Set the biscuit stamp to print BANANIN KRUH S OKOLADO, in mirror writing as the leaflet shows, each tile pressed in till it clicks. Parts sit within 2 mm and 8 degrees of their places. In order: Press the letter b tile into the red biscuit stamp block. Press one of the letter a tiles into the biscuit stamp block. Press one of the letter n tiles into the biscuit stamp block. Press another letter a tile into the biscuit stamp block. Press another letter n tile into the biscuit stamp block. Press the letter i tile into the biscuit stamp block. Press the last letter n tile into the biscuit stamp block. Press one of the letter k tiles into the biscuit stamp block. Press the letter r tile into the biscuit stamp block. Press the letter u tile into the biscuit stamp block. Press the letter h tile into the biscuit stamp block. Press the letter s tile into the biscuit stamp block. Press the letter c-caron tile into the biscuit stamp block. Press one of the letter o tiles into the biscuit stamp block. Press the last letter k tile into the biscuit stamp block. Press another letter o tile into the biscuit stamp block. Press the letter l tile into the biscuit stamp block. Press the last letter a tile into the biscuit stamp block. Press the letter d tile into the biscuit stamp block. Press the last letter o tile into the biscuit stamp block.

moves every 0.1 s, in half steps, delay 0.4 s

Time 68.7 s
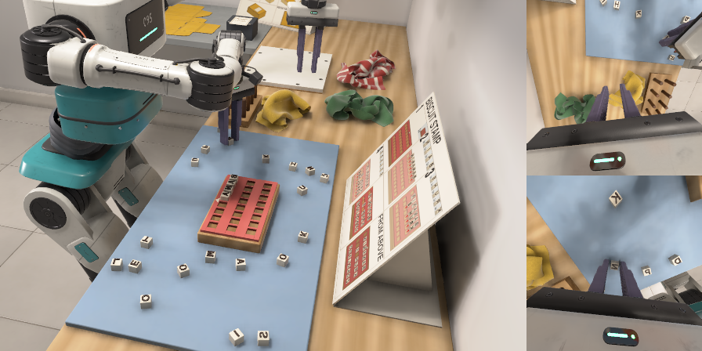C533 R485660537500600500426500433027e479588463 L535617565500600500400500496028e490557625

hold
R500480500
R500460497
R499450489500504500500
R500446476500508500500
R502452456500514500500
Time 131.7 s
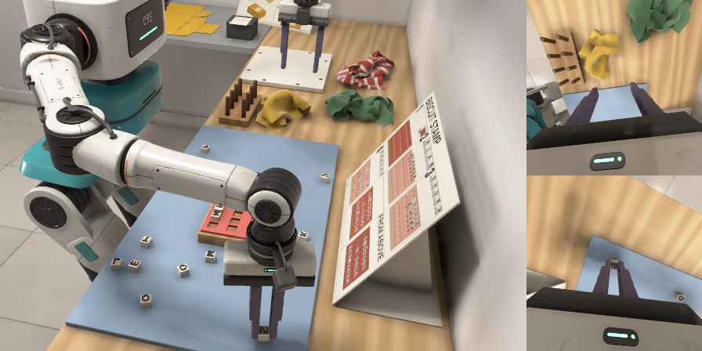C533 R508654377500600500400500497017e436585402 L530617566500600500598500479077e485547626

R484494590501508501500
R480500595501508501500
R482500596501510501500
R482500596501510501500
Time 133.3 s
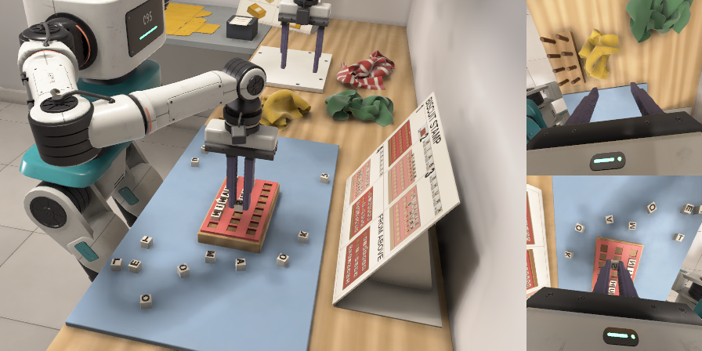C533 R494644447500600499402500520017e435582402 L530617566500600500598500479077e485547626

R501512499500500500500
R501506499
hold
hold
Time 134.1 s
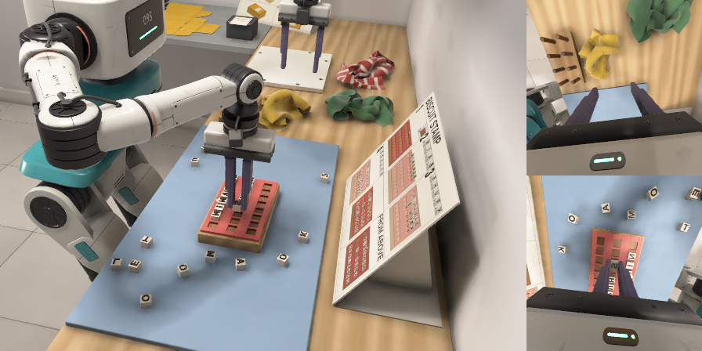C533 R494649449500600500402500521017e436584402 L530617566500600500598500479077e485547626

R500510500
R500508500
R500506500
hold
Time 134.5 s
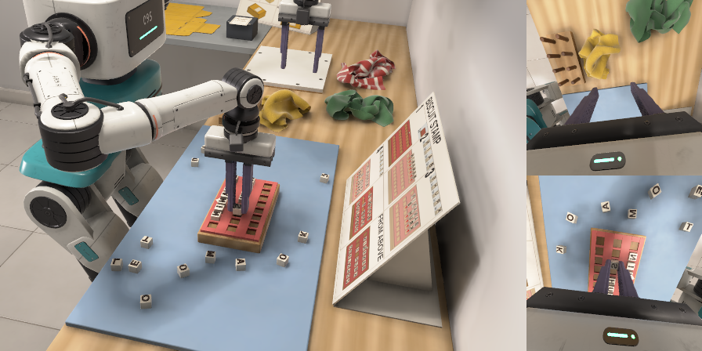C533 R494651450500600500402500521017e436585402 L530617566500600500598500479077e485547626

hold
hold
R500508500
R500518500
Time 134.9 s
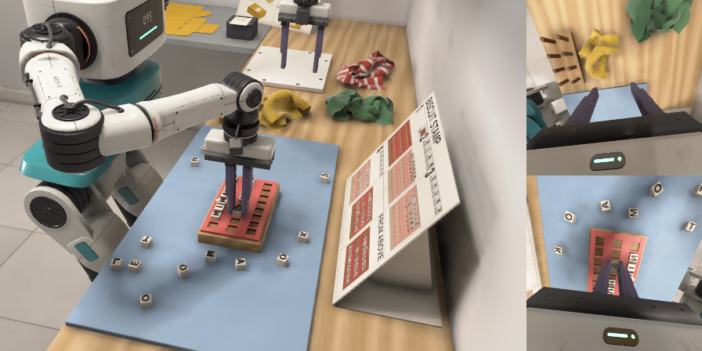C533 R494653450500600500402500521017e436585402 L530617566500600500598500479077e485547626

R500522500
R500528500
R500528500
R500526500
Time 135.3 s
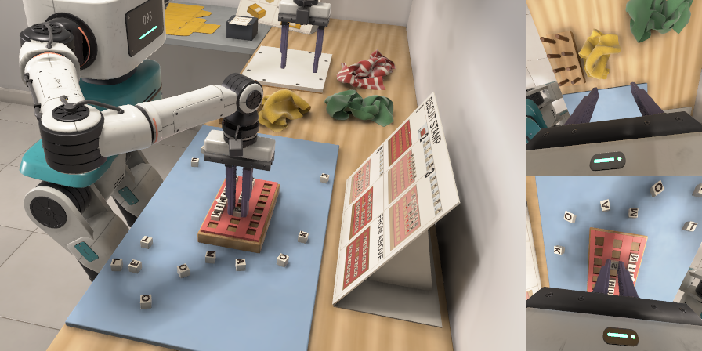C533 R494653450501600500402501521017e436586402 L530617566500600500598500479077e485547626

R500516500
R500504500501500501510
R500502500
R500502500500500500500
hold
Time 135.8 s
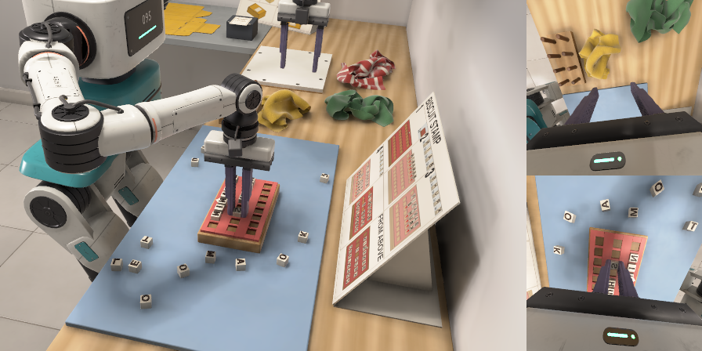C533 R494654450501600500402501521017e436586402 L530617566500600500598500479077e485547626

hold
hold
hold
hold
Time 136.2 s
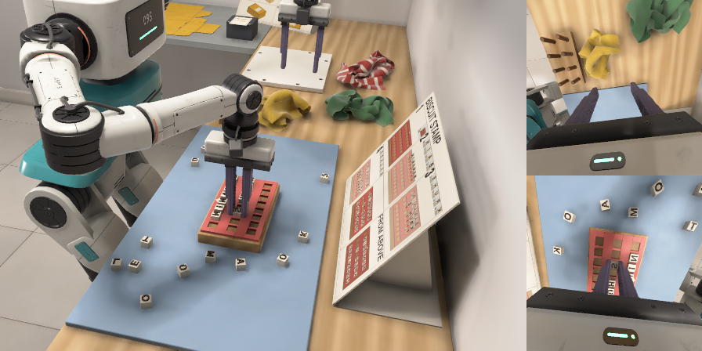C533 R494654450500600500402500521027e436586402 L530617566500600500598500479077e485547626

R500480500
R501462501
R507466507
R518480516500502500500
R534492531500504500500
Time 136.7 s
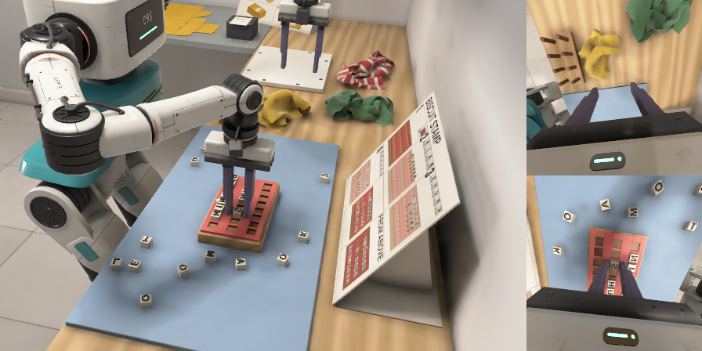C533 R494652450500600500402500521027e436585402 L530617566500600500598500479077e485547626

R549498544500506500500e557496535
R564500557500508500500e575492551
R575500566500510500500
R579500570499510499500
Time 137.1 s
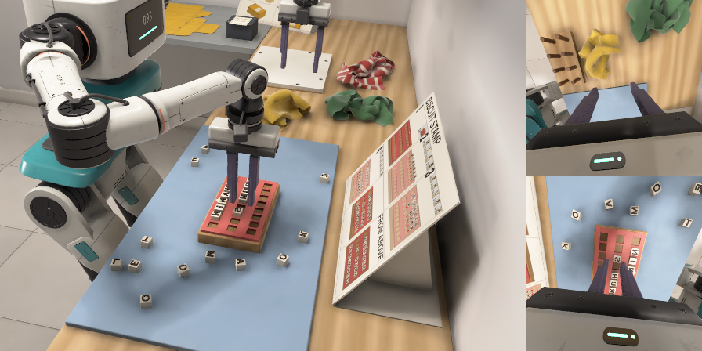C533 R498647453500600500403500522027e441584405 L530617566500600500598500479077e485547626

R579498573500508497500
R578500572501508499500
R579502570501510499500
R581502572500510497500
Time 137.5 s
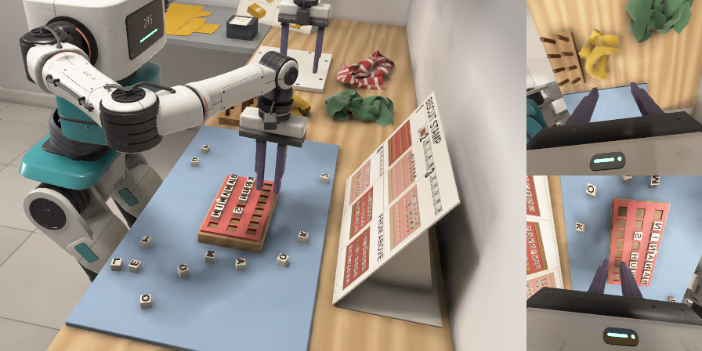C533 R514647468499600500404499529027e458583418 L530617566500600500598500479077e485548626

R578500569500508497500
R570500560500508497500
R558502549500508497500
R542512534
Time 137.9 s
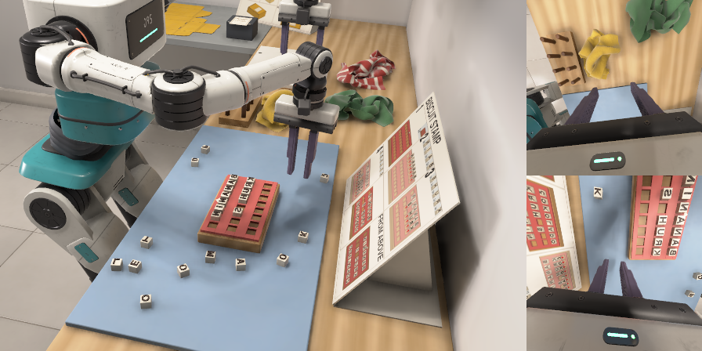C533 R532647484499600500407499536027e472583439 L530617566500600500598500479077e485548626

R525524520500502497500
R512530508
R504526501
R501516499
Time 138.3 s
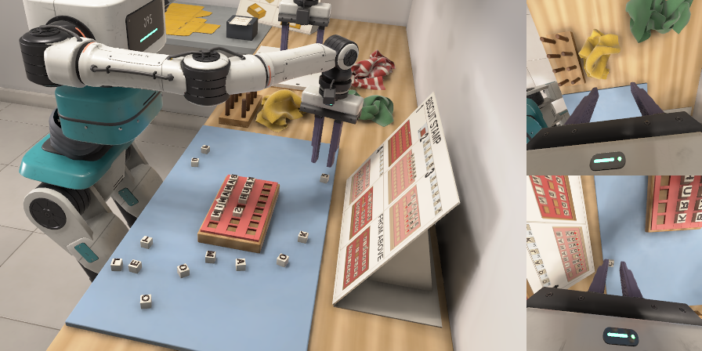C533 R544648495499600500409499541027e479582460 L530617566500600500598500479077e485548626

hold
R500500500
hold
R500502500
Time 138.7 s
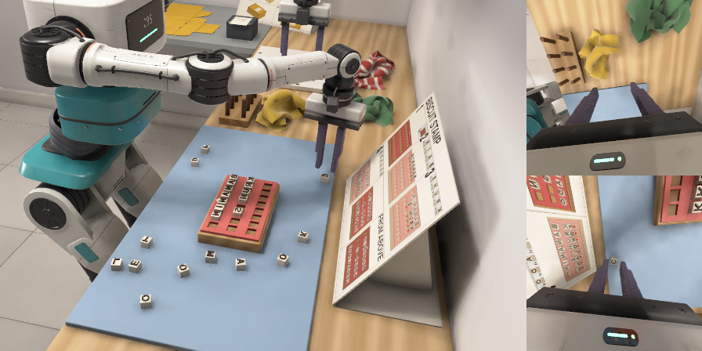C533 R546653496500600500409500541027e479585462 L530617566500600500598500479077e485548626

R500512500
R500524500
R501526501500498500500
R501524501
R500516500
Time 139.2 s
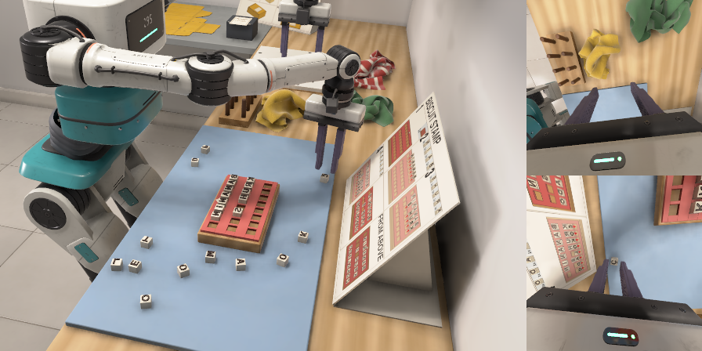C533 R546654496500600500409500541027e479585462 L530617566500600500598500479077e485548626

R499510499
hold
hold
hold
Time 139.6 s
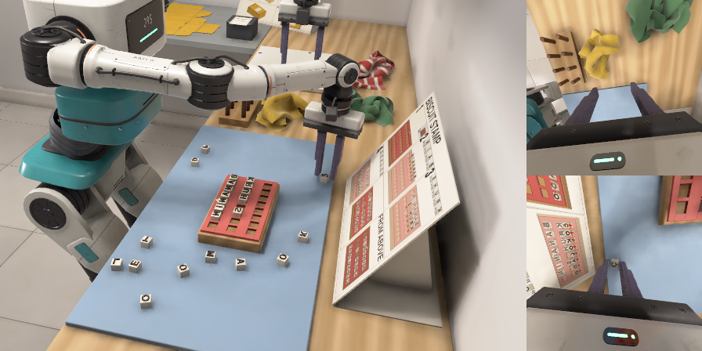C533 R546659497500600500408500540027e479588463 L530617566500600500598500479077e485548626

R500500500500500500473
hold
hold
hold
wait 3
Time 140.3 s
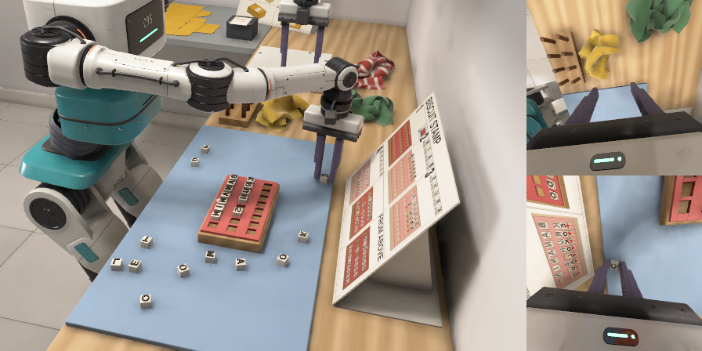C533 R546660496500600500408500540027e479588462 L530617566500600500598500479077e485548626

hold
R500480500
R500460500
R493448496
R481446491500498500500
R465452479499494501500
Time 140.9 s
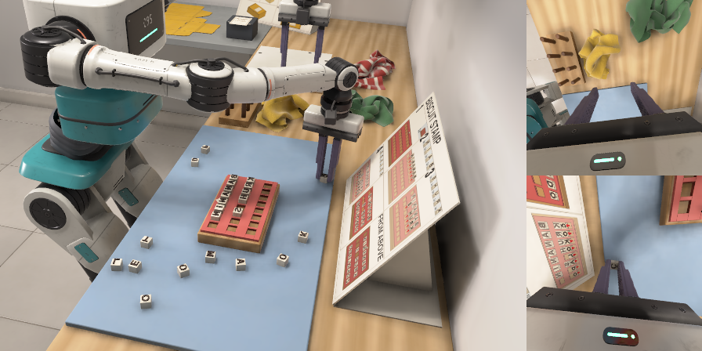C533 R546659496500600500408500540017e479587462 L530617566500600500598500479077e485548626

R446464471499490501500
R431480463501488501500
R421494457501488501500
R415502454500486503500
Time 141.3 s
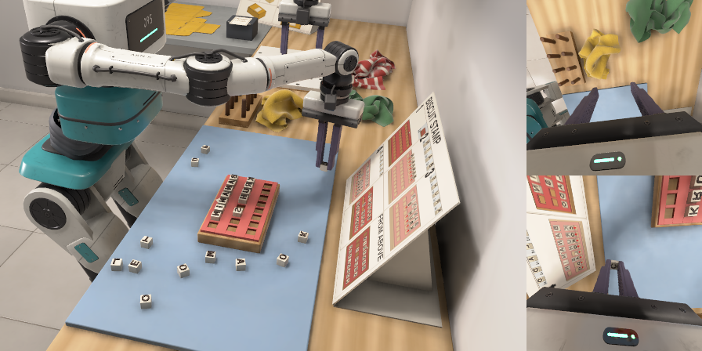C533 R543648495501600500408501539017e478582454 L530617566500600500598500479077e485548626

R417502455499486504500
R425502461500488503500
R439502467500490503500
R459502477500494503500
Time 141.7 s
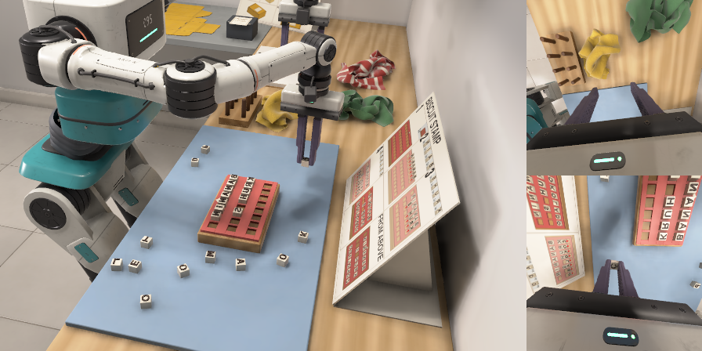C533 R527644486502600500405502530017e469582433 L530617566500600500598500479077e485548626

R477504487500496503500
R488512495
R497520497
R500520500
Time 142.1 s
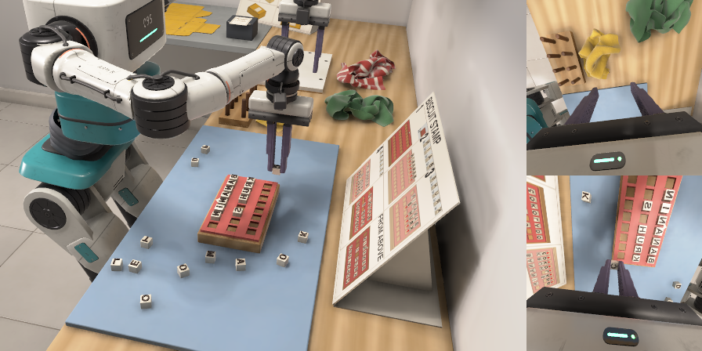C533 R512644478501600500402501522017e461582422 L530617566500600500598500479077e485548626

R500514500
hold
hold
hold
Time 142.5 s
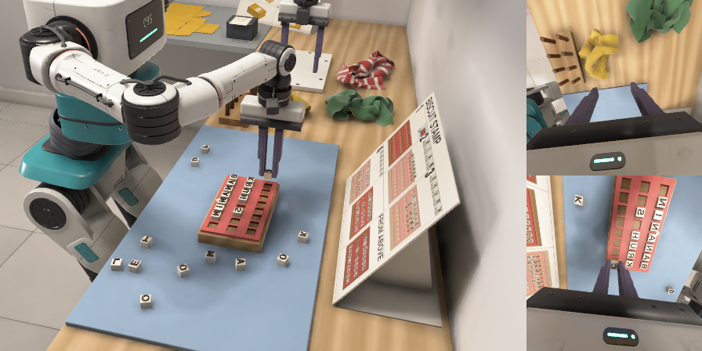C533 R510647477500600500402500521017e460584421 L530617566500600500598500479077e485548626

R499508501
R499516501
R500516500500498500500
R500512500
R500510500
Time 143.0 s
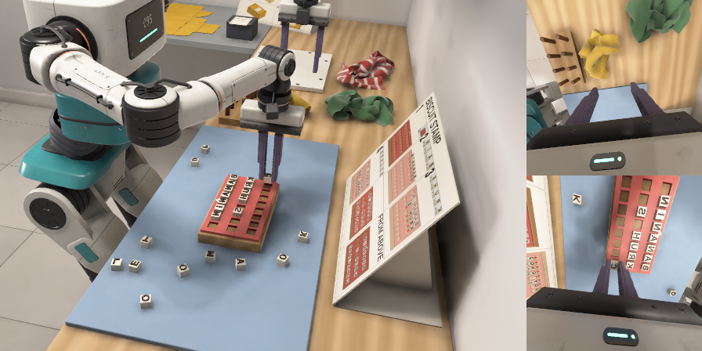C533 R510649477500600500402500521017e460585421 L530617566500600500598500479077e485548626

R500510500
hold
hold
hold
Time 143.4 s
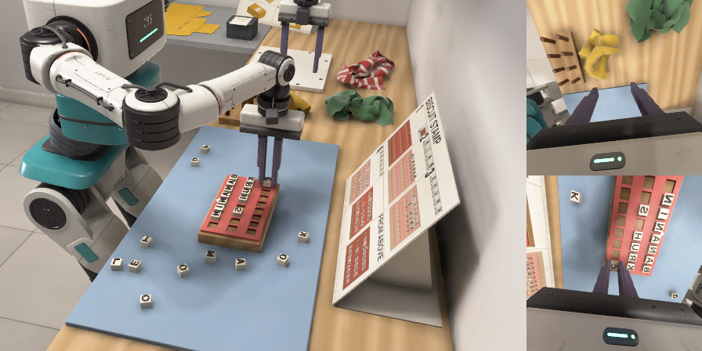C533 R510652477500600500402500520017e460586421 L530617566500600500598500479077e485548626

R500508500
R500518500
R500524500
R500528500
R499528501
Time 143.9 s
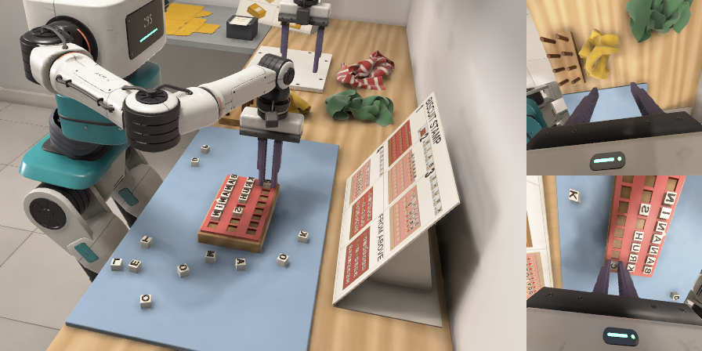C533 R510653477500600500402500520017e460586421 L530617566500600500598500479077e485548626

hold
R499516501
R499504501501500501510
R499502501
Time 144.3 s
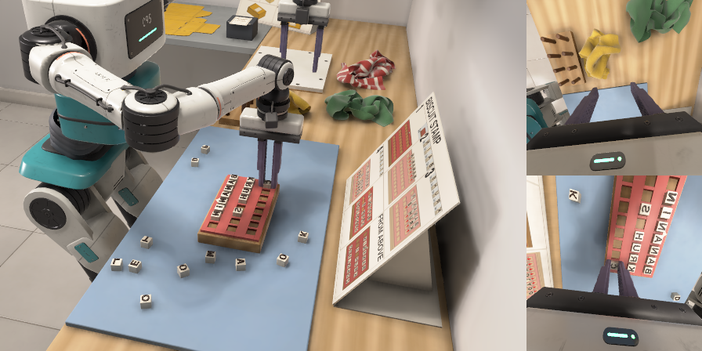C533 R510653477501600500402501520017e460587421 L530617566500600500598500479077e485548626

hold
hold
hold
hold
hold
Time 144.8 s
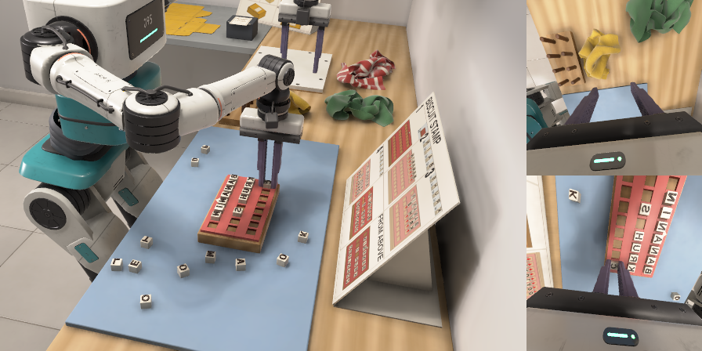C533 R510653477500600500402500520017e460587420 L530617566500600500598500479077e485548626

hold
R500480500
R500464497
R495468490500494500500
R488482481500488500500
R478492464499476501500
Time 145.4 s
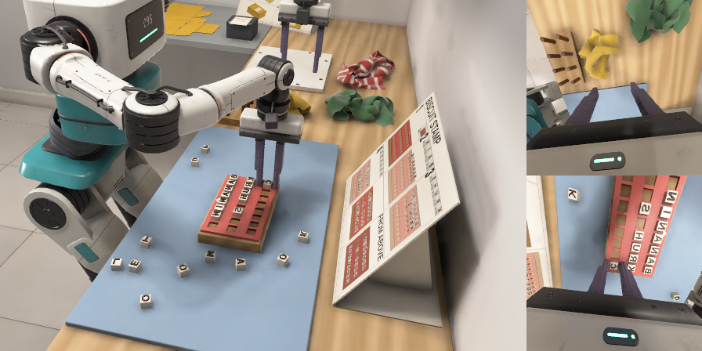C533 R510653477500600500402500520027e460586420 L530617566500600500598500479077e485548626

R467498447499464501500
R455500430500454500500
R448500419500448500500
R447500415500444500500
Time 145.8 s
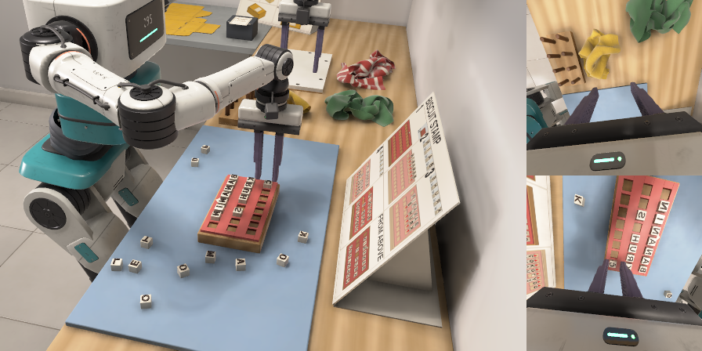C533 R508647474500600500401500513027e457584417 L530617566500600500598500479077e485548626

R447500415500442503500
R447500415500442503500
R447502415499444501500
R445502417499444501500
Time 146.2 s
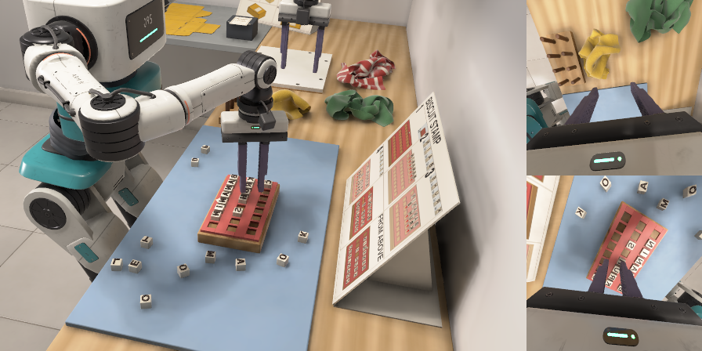C533 R498647458501600500403501477027e441584404 L530617566500600500598500479077e485548626

R445500417499442501500
R447500415500442500500
R447500415500444500500
R447500415499444501500
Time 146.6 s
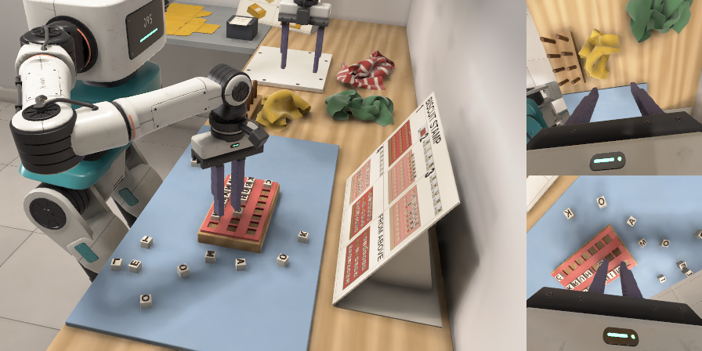C533 R486647439500600500422500437027e421584396 L530617566500600500598500479077e485548626

R447500415499442501500
R447500415500442500500
R447500418500444500500
R455500428499450501500
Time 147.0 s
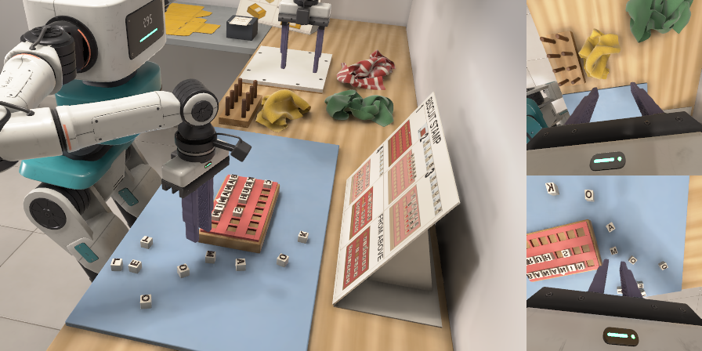C533 R474647420501600500456501410027e401582394 L530617566500600500598500479077e485548626

R464502441499458501500
R475514459499472501500
R484524475500484500500
R492528488500492500500
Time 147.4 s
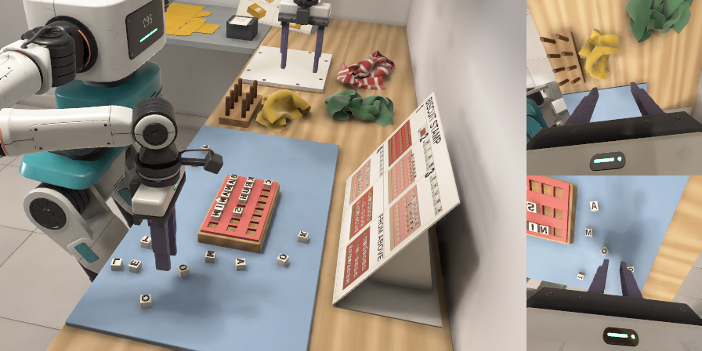C533 R462647401500600501498501400027e386581395 L530617566500600500598500479077e485548626

R497526497
R500514500
hold
hold
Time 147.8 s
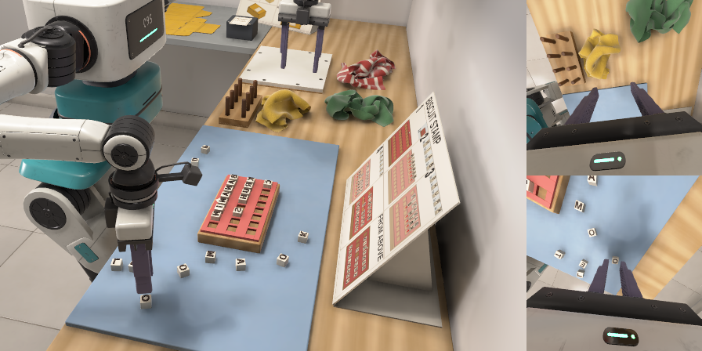C533 R457650393500600501517501401027e382580396 L530617566500600500598500479077e485548626

R501514501
R503526503499502499500
R501528501
R500522500500500500500
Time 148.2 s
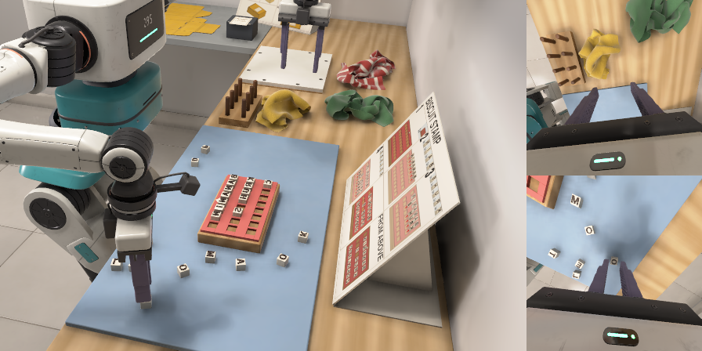C533 R457653393500600500517501402027e382580396 L530617566500600500598500479077e485548626

R500516500
R500510500
hold
hold
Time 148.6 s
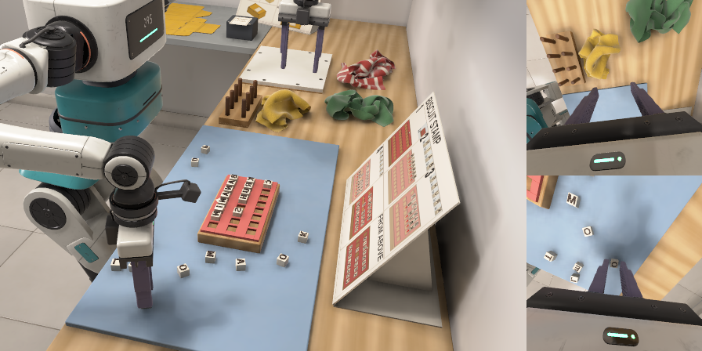C533 R457658393500600500517500401027e383580396 L530617566500600500598500479077e485548626

R500500500500500500473
hold
hold
hold
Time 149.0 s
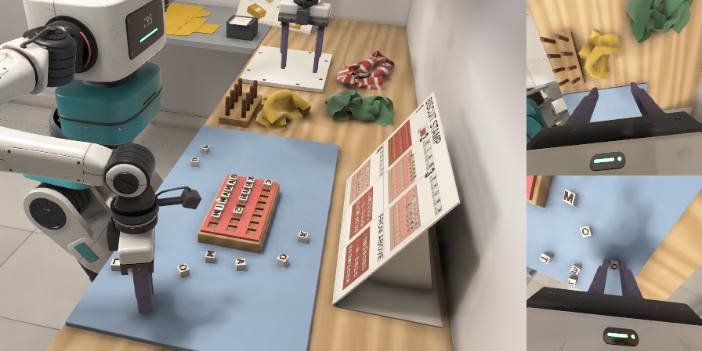C533 R457660393500600500517500401027e383580396 L530617566500600500598500479077e485548626

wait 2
R500482500e499506499
R501460501e497504500
R506448508500496500500e501502499
R512446519500492500500
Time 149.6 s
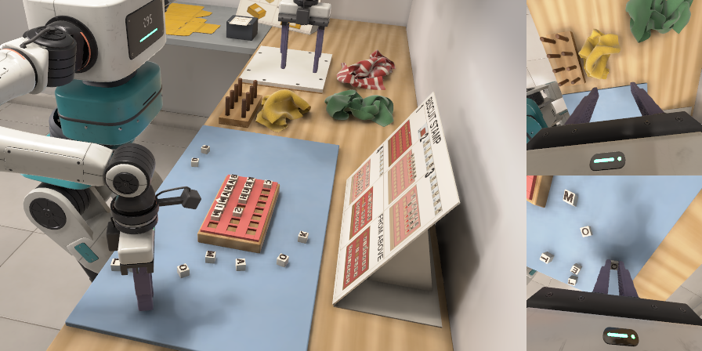C533 R457660393500600500517500401017e383580396 L530617566500600500598500479077e485548626

R525452538500484500500
R536464556499474501500
R548480572499468501500
R557494583501464501500
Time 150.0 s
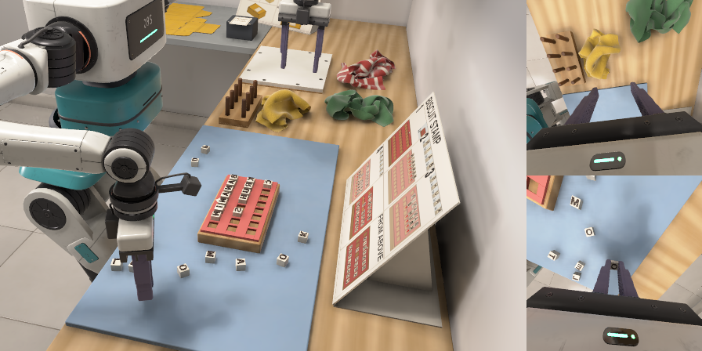C533 R458651394500600500519500402017e383581396 L530617566500600500598500479077e485548626

R559500587501462501500e582502492
R559502587501460499500e582500498
R558502589501460499500e585500503
R559500590501460499500e594502511
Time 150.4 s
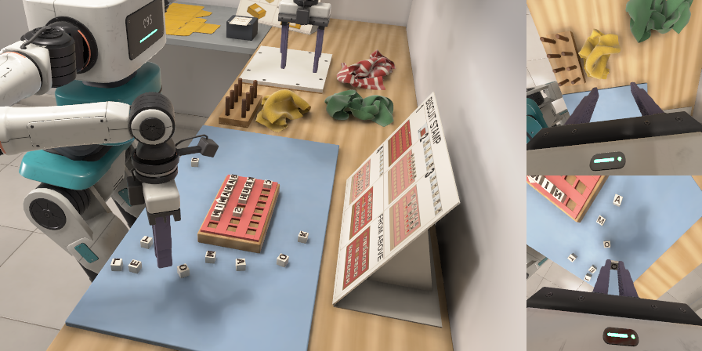C533 R467644408500600499539499408017e396582394 L530617566500600500598500479077e485548626

R561498588501462499500e596500518
R559500587501462499500
R559500587501462499500
R559500587500460500500
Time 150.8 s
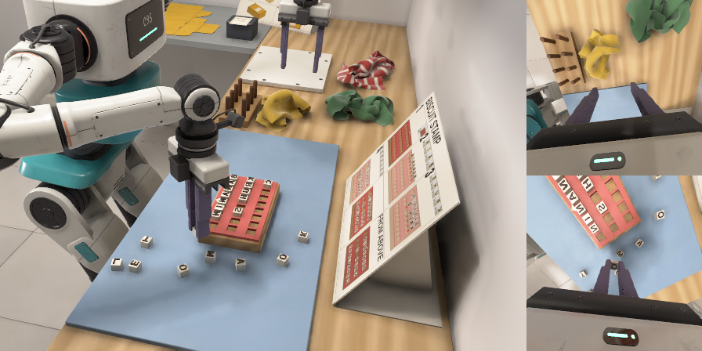C533 R480645428500600499565500424017e416582395 L530617566500600500598500479077e485548626

R559500587500460500500
R558500586501462499500
R550500576501468499500
R541500563501472499500
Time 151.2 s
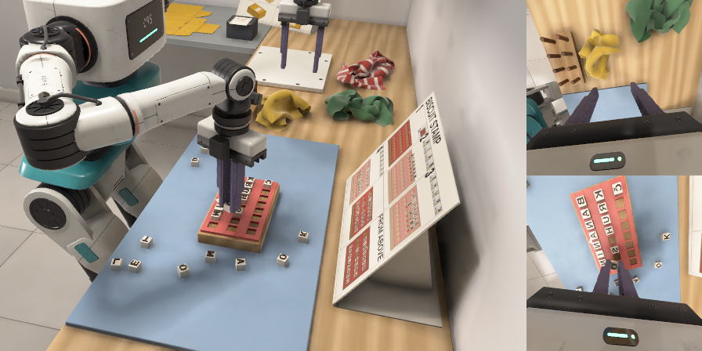C533 R494644448500600500585500447017e438583403 L530617566500600500598500479077e485548626

R529500542501480499500
R517502526501490499500
R506512511501496499500
R501520501
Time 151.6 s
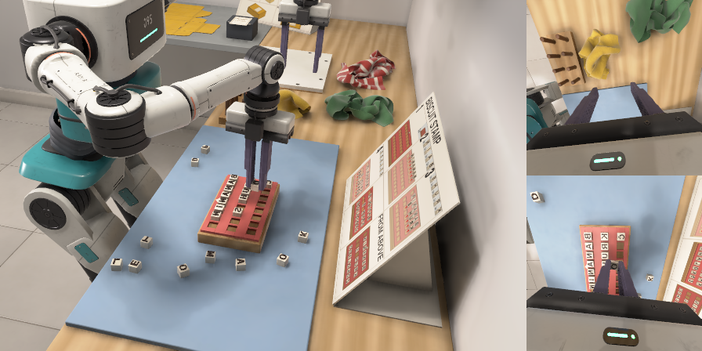C533 R505645466499600500596501472017e454583414 L530617566500600500598500479077e485548626

R501518499
R500512500
R500506500
hold
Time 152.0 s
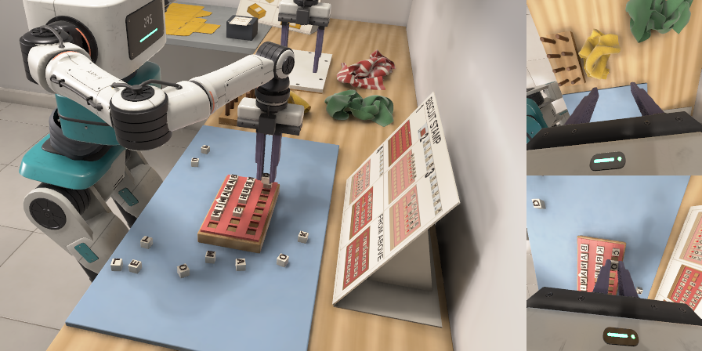C533 R509646471500600500598500479017e457584417 L530617566500600500598500479077e485548626

hold
R499510501
R500518503
R501516501
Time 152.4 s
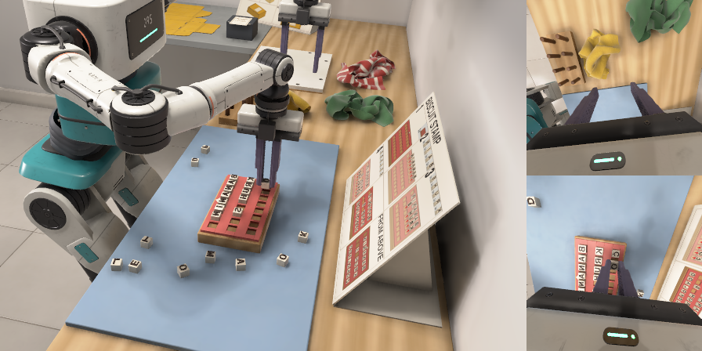C533 R509648471500600500598500479017e457585417 L530617566500600500598500479077e485548626

R501510501
R500510500
R500508500
R500506500
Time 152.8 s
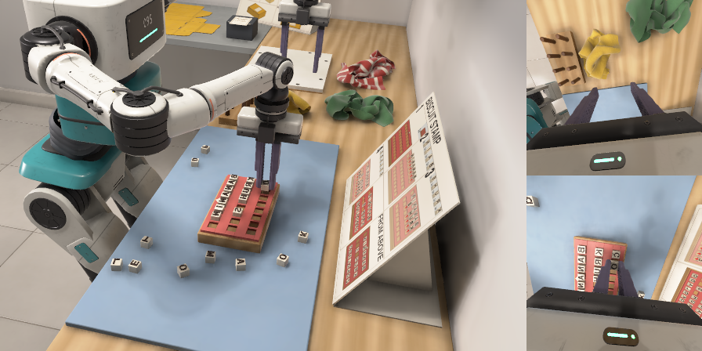C533 R509651471500600500598500479017e457586417 L530617566500600500598500479077e485548626

hold
hold
hold
R500508500
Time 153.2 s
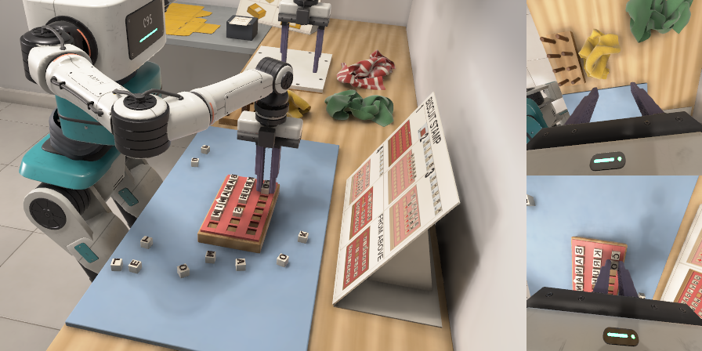C533 R509653471500600500598500479017e457587417 L530617566500600500598500479077e485548626

R500518500
R500524500
R500530500
hold
hold
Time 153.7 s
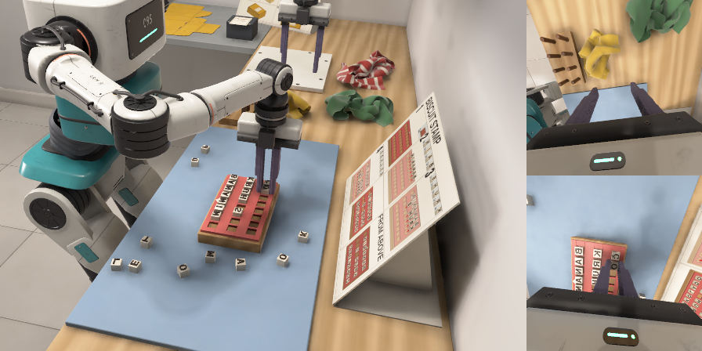C533 R509653471500600500598500479017e457587417 L530616566500600500598500479077e485548626

R500516500
R500506500500498500510
R500502500
R500502500500500500500
hold
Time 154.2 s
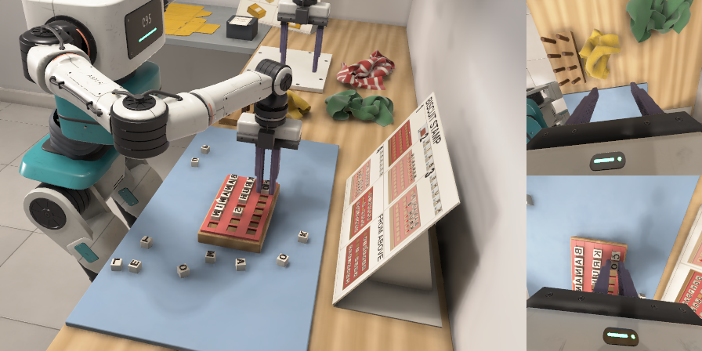C533 R509653471500600500598500479017e457588417 L530617566500600500598500479077e485548626

hold
hold
R500482500
R500464500e501474499
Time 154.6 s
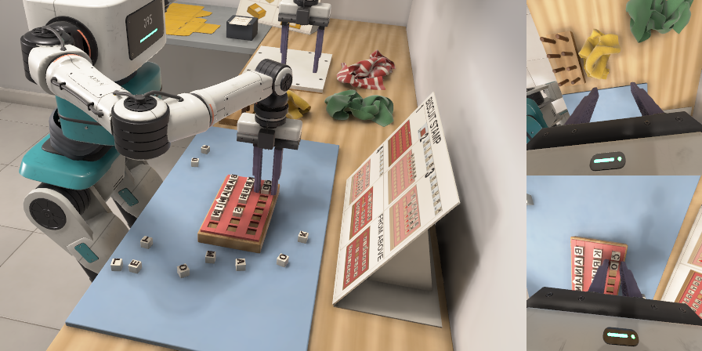C533 R509654471500600500598500480027e457588417 L530617566500600500598500479077e485548626

R505466494e501476499 Le500500500
R510478485
R519492469500504500500
R528500453500506500500
R538500440500506500500
